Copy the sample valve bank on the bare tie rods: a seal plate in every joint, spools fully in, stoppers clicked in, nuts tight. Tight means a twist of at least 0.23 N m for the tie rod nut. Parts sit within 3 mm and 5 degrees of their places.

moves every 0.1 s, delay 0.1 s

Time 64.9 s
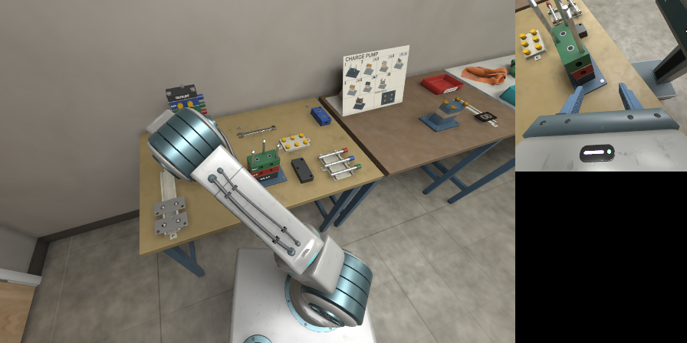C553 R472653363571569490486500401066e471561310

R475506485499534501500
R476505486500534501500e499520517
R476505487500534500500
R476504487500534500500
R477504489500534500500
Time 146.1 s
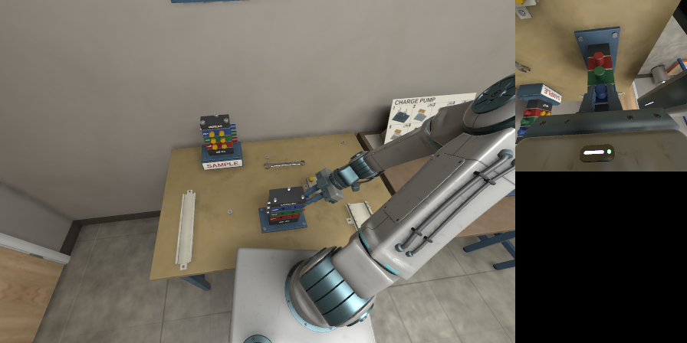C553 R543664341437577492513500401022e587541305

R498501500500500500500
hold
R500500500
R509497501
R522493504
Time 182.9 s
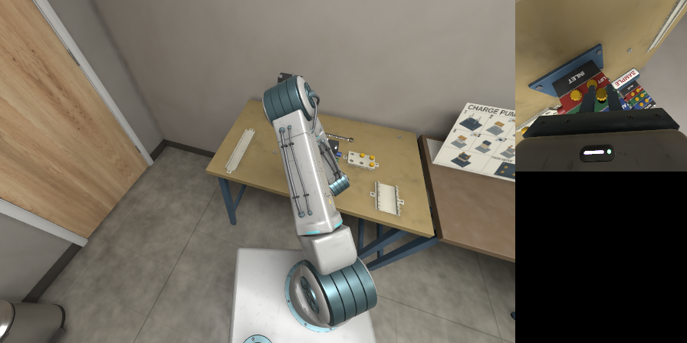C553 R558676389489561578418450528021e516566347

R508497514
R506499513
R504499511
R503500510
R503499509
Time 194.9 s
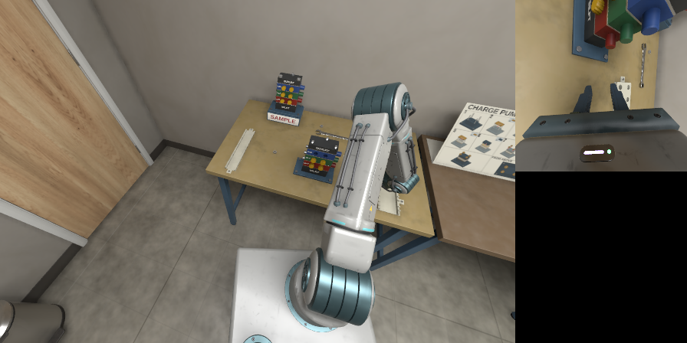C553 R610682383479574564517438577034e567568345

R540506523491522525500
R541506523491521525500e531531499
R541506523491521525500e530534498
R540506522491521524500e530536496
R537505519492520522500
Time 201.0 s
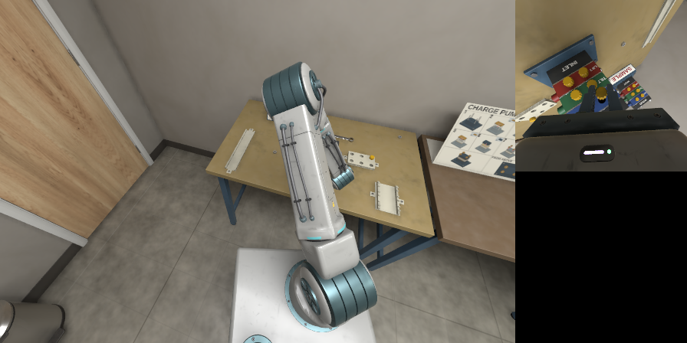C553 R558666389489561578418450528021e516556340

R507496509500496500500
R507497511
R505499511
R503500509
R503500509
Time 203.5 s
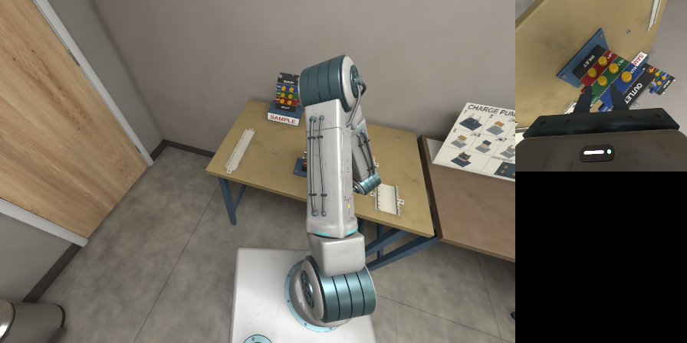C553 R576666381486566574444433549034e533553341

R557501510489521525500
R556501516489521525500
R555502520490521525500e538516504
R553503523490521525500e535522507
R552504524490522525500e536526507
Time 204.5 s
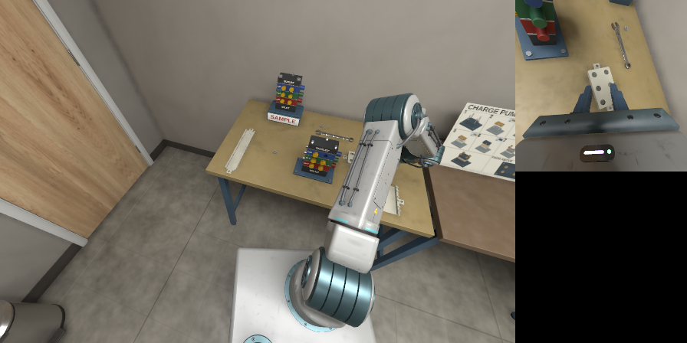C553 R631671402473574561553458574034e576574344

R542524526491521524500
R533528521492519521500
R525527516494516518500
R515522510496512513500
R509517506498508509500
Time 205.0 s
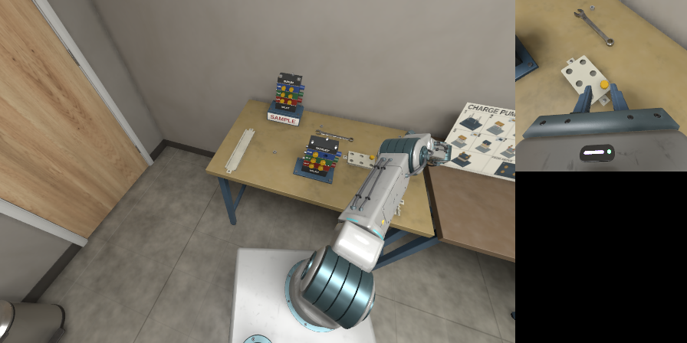C553 R648684412465572560583494555034e596602340

R503509503499505504500
R501504501
hold
hold
hold
hold
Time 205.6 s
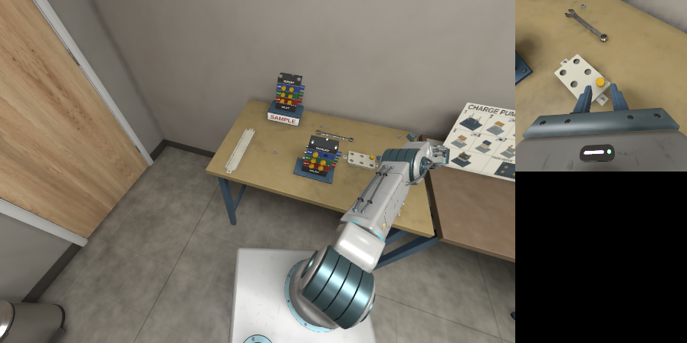C553 R650687413465571561587500550034e600610338

R496507506
R493514512
R490518515
R491516514
R493513511
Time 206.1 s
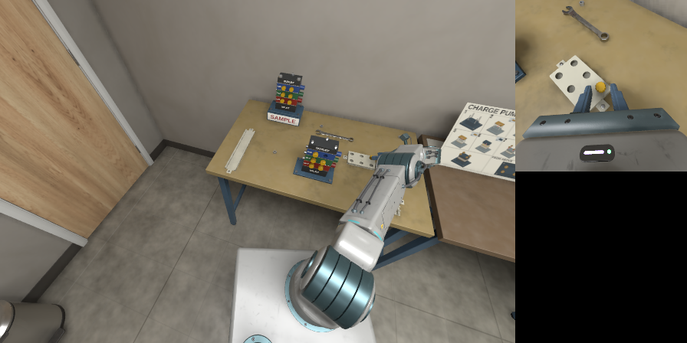C553 R647693418465571561586500550034e600615338

R495510508
R498505505
hold
hold
R500500500500500501466
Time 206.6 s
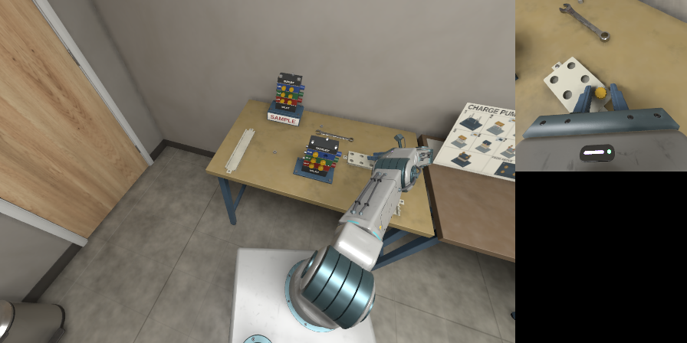C553 R645696421465571561586500550034e600620338

hold
hold
hold
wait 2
R497488498501498498500
R492478495502496495500
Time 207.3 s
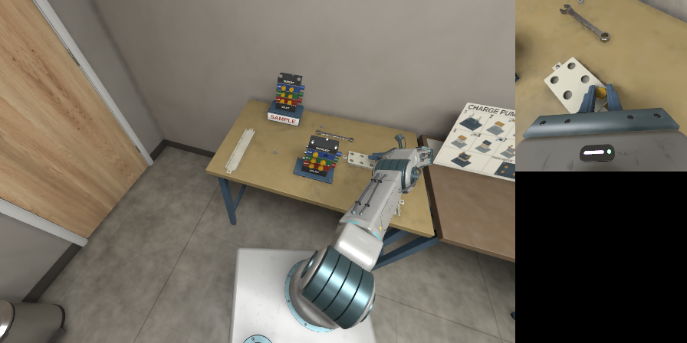C553 R645696421464571561586501550020e600621338

R482476489504491489500e472448521
R472485482506487483500e464446522
R466488477507483479500e461445518
R462488472508481477500e461447512
R461487469508479475500e462450507
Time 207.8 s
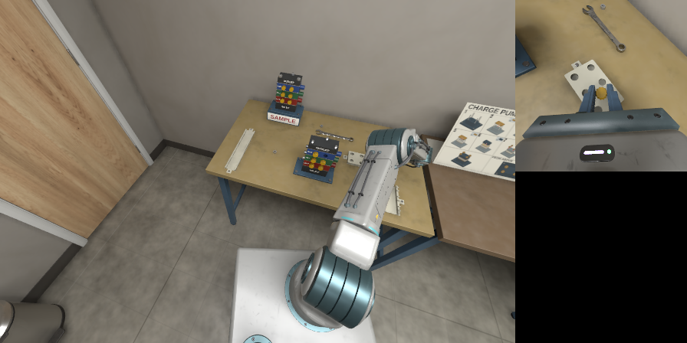C553 R635688414470573562574477563021e586596346

R461488467509478475500e464454502
R462486467509478475500e466460500
R462487467509479475500
R462487468509479475500
R461487469509479474500
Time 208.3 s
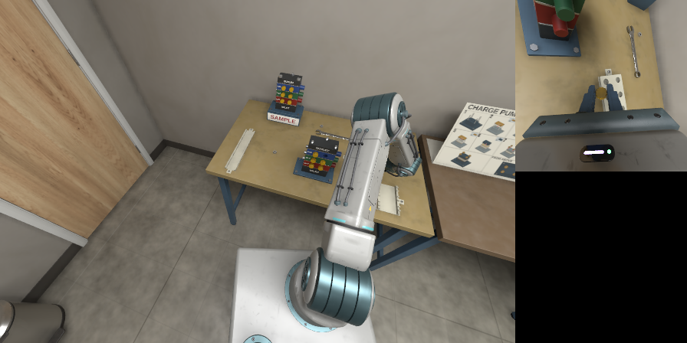C553 R616681398479574565529442576021e568574348

R461486470509479474500
R460486472509479475500e465480497
R458486475509479475500
R456486479509479475500
R454486487509479475500
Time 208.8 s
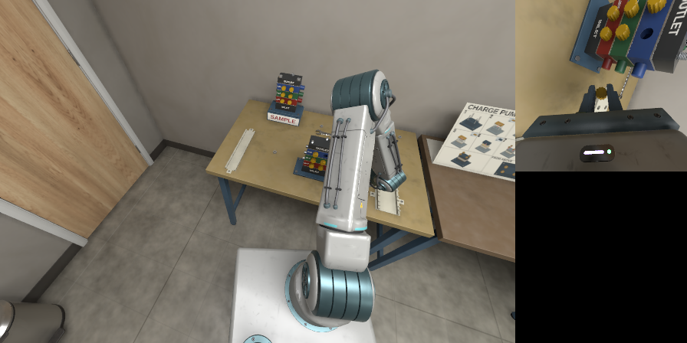C553 R598674384486571570478429567021e551561345

R453487496509479475500
R456489505509481477500
R464492513508484481500
R474494516506487485500
R482497514504491489500
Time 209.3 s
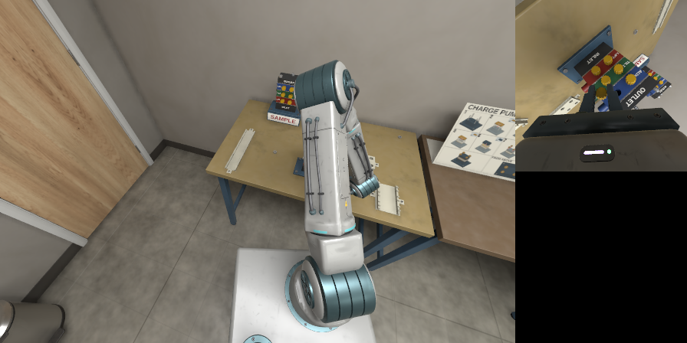C553 R573667382489563577427443537021e530557343

R489498509503495493500e483504500
Re491504501
R500500501
hold
hold
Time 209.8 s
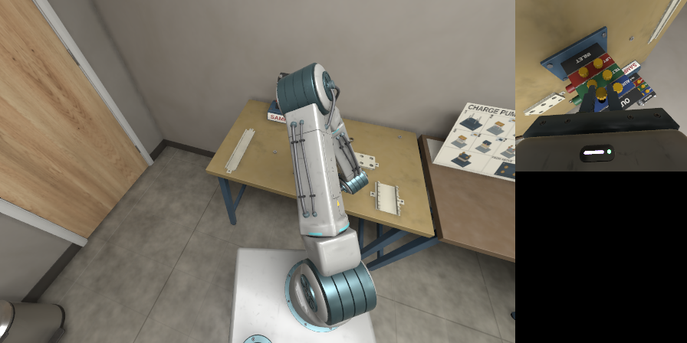C553 R568666386490561579418450528021e523558343

hold
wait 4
R504498506498499500500
R507496512497498501500
R507496514
R506498513
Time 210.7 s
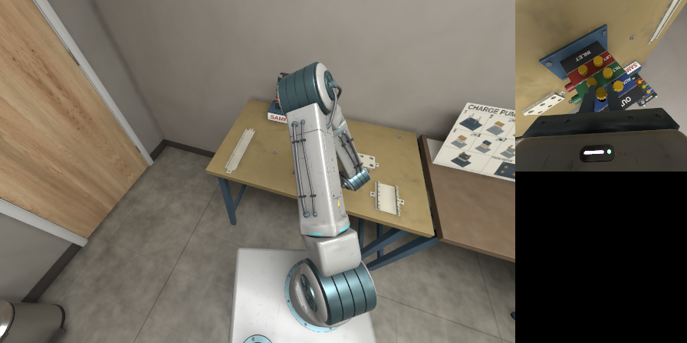C553 R569666388488563577418450528021e524557343

R504499512
R503500510
R502500508500500500500
hold
R500500503
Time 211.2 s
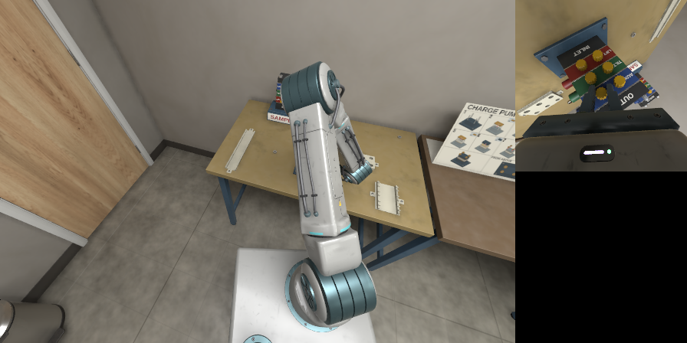C553 R571665392487564576418450528021e525558344

R498500498
R498500497
hold
hold
R499500497499499500510
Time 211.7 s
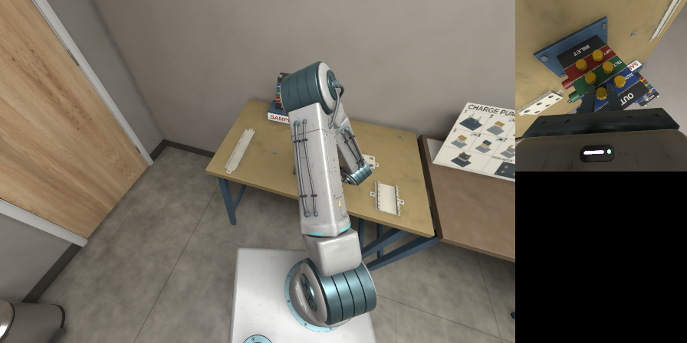C553 R571665391488563577418450528021e525557343

R499500497499499500508
R499499498500500500500
hold
R499498494
R498494482
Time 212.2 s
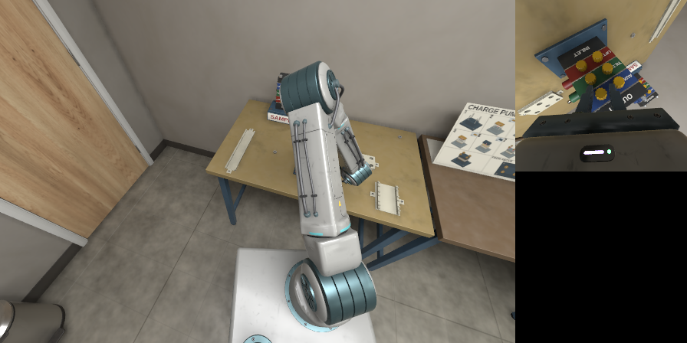C553 R570665391488563577418450528029e525557343

R505482478
R519466484
R533460496
R543463507
R546475519
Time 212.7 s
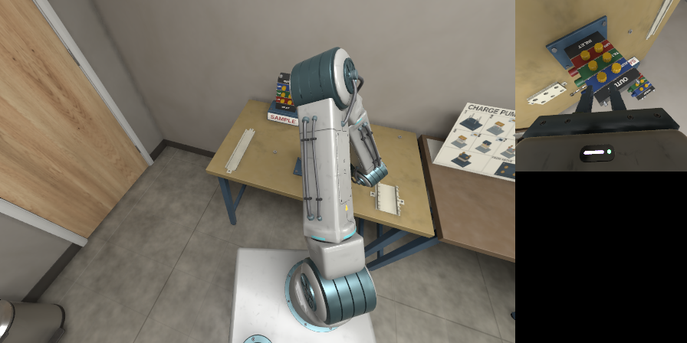C553 R577653384488563577418450528029e529547335

R545488531e522512513
R540502539e520524522
R533511545e518530525
R524515545e515531523
R516515541
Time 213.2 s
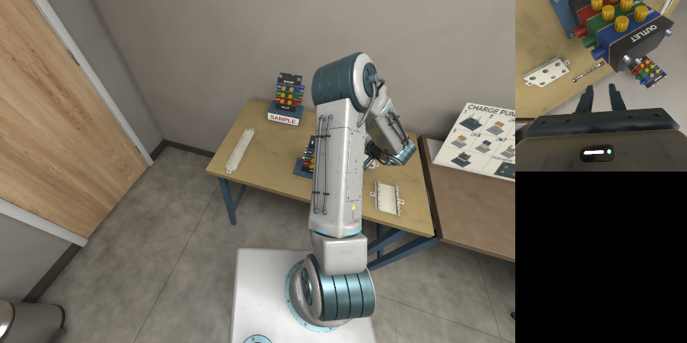C553 R598649400487564576418450528029e540553341

R509513533
R505510524
R502506515
R500503507
hold
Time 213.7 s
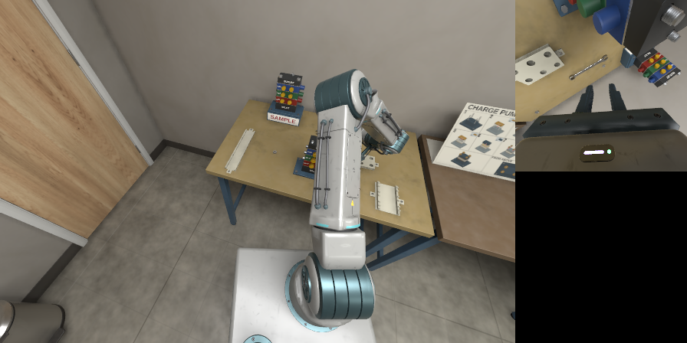C553 R603655414487563576418450528029e545563348

hold
hold
B500500497
B500500490
B500500477
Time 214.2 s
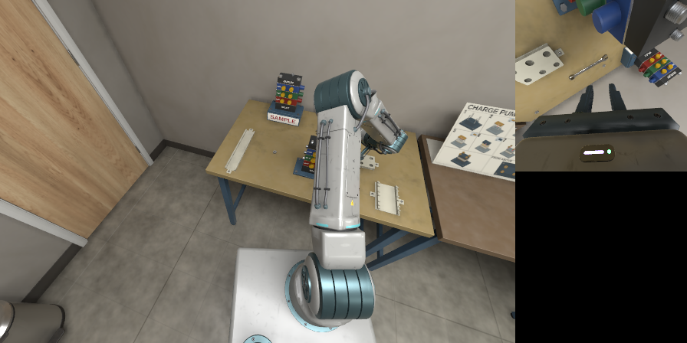C553 R603655415488563576418450528029e544564348

R502500499 B500500464
B500500452
R502500499 B500500443
B500500435
B500500428
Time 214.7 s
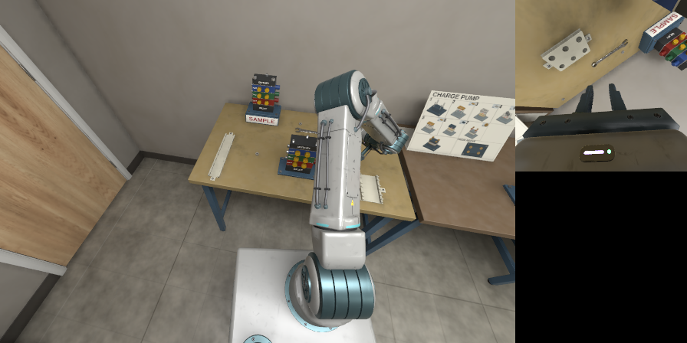C553 R604655415488563576418450528029e543564348

R501500500 B500500422
B500500418
B500500417
R500500499 B500500417
B500500419
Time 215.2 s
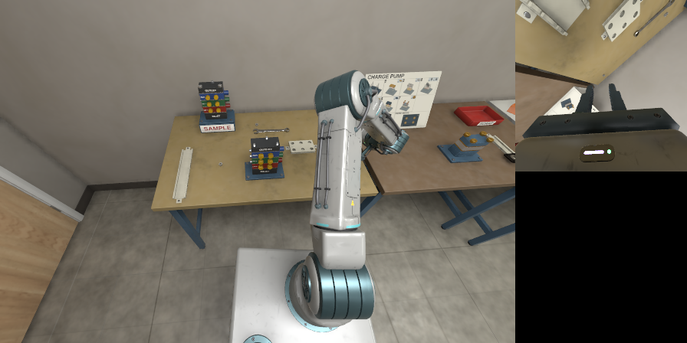C553 R604655415488563576418450528029e542564348

B499500422
B499500428
B500500436
B500500445
R499500501 B500500455
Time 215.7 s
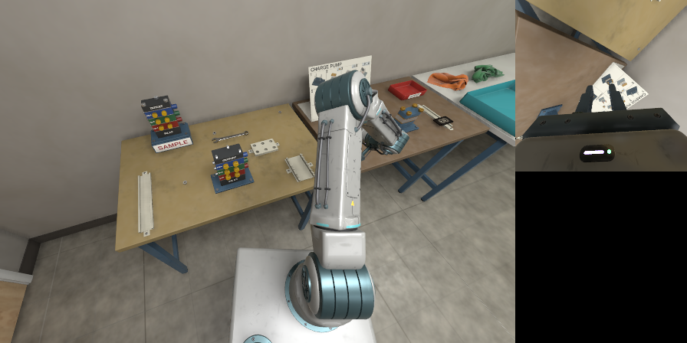C553 R604655415488563576418450528029e543564348

B500500466
R498499501 B500500478
hold
R498500501 B505500504
R499500500 B515500516
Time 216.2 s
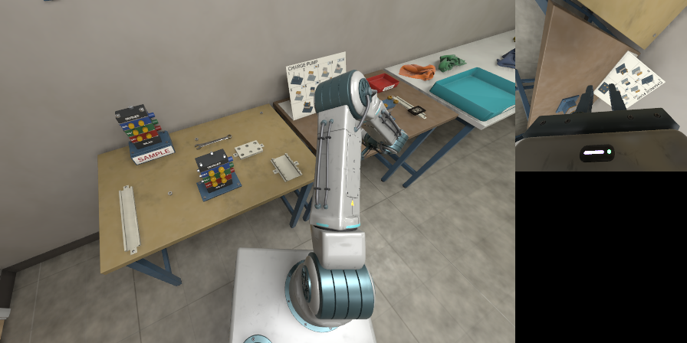C553 R603655415487563576418450528029e545564348

B528501528
R499502502 B539501540
R498501502 B549502550
B557503558
R499500501 B564504564
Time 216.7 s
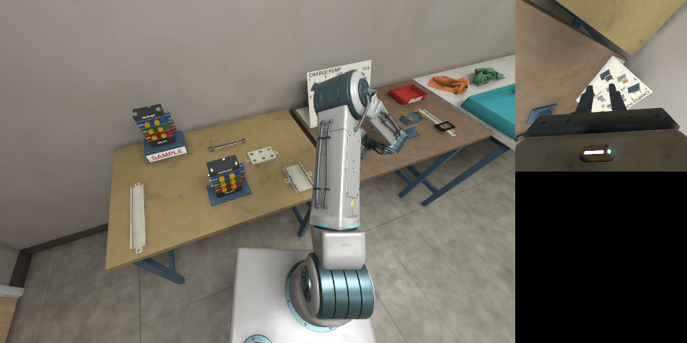C553 R603655416487563577418450528029e546564345

R499500501 B568504567
B569505568
B568505568
B566505564
B561504557
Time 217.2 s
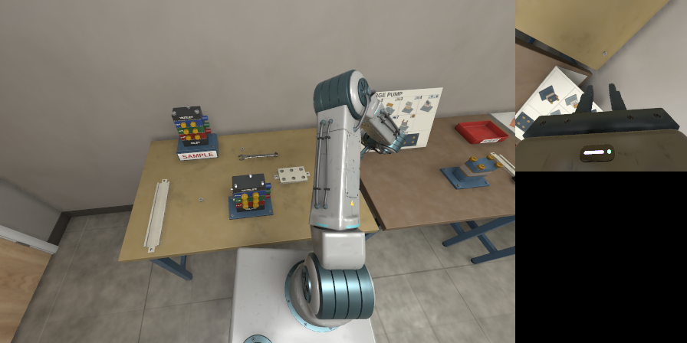C553 R603655416488563576418450528029e546564344

B554503550
B544502541
R501499498 B534502531
B522501521
R501499498 B510501508
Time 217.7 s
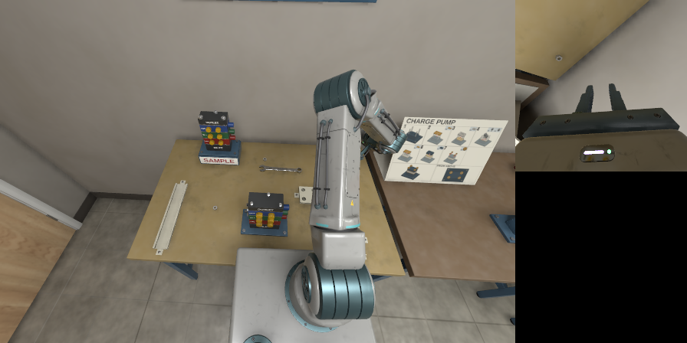C553 R603655415488563576418450528029e545564346

R501499498
hold
hold
hold
R500500500
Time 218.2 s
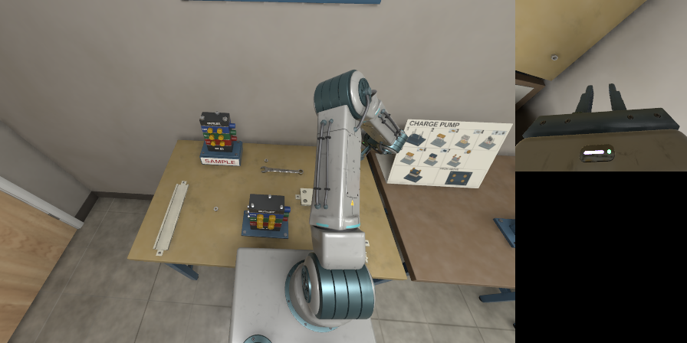C553 R603655415488563576418450528029e545564348

hold
hold
R501504501499493496500 B500500500
R502507502499485492500
R504512503498477489500
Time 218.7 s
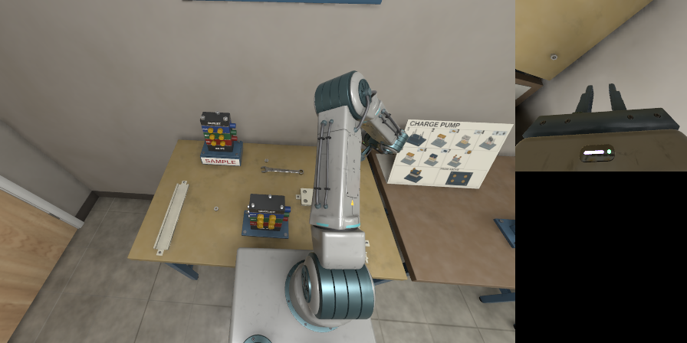C553 R603656416485564575414453523029e545564348

R504514504498472487500
R504515504498470485500
R504515503498470485500e513527510
R505516503498470485500
R506516503497470485500
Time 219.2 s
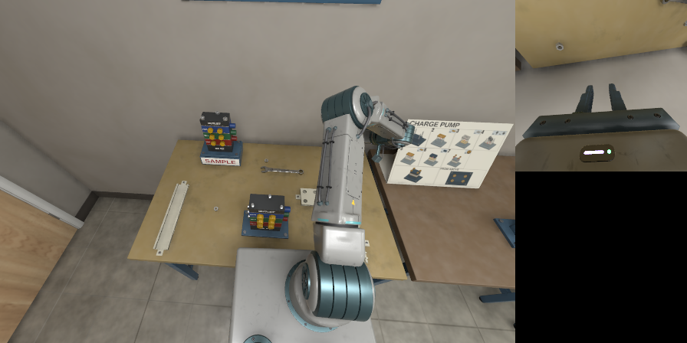C553 R605663417467573560406476478029e553575353

R506515503498470485500
R507515502498470485500
R507516503498470485500e510526505
R508516503498470484500e508526505
R507516503498470484500e506524504
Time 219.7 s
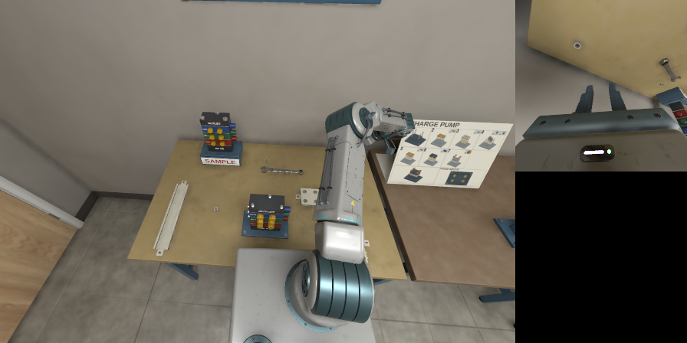C553 R609672419462585537427497431029e559589356

R508515502498470485500e508524503
R509515503497470485500
R509516503497470485500
R509515503498470485500
R510515503498470485500
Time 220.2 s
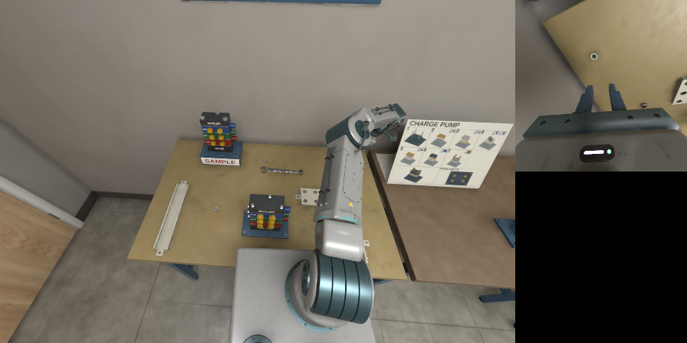C553 R613680420472595514475506403029e564601357

R511514504498470485500
R510514505498471485500
R509512504499475487500e494515503
R507510504499479489500
R505508502499485492500
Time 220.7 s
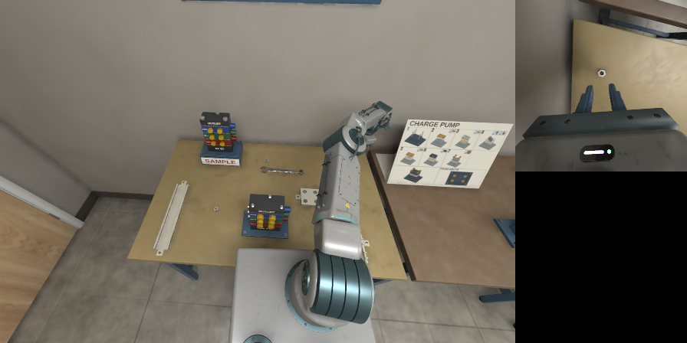C553 R618687422493600501526503403029e564610358

R504505502499489494500
hold
R501501501500498499500
hold
hold
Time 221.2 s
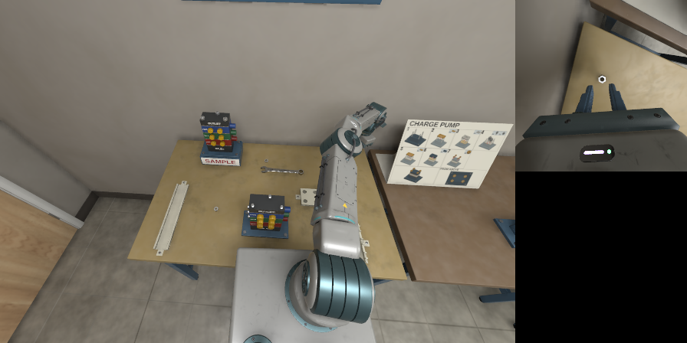C553 R620689423500600500539500408029e563612358

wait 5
R501509499
R501519499
R502526499
R502524500
R501519499
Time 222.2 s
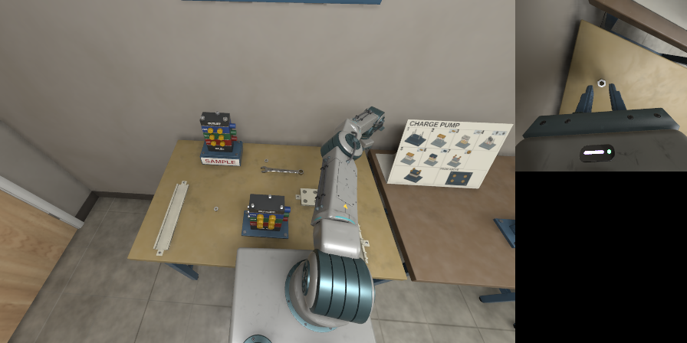C553 R620695423500600500539500408029e564616357

R500514500
R500508500
hold
hold
R500499500500501500471
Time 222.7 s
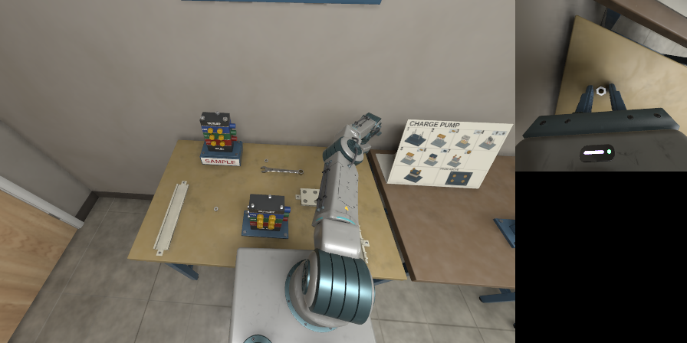C553 R620702422500600500539500408029e566620356

hold
R500500500
hold
hold
hold
R496488497500498500500
